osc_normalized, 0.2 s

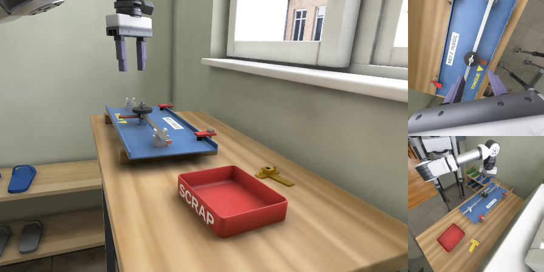R 628 230 155, 4 -3 -100, -59 -81 0, 52. Camera 789 -559 213, 4 96 -29, 100 -3 5

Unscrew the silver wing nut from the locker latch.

[0.082, -0.033, -0.108, 0.026, 0.041, -0.115, 0.05]
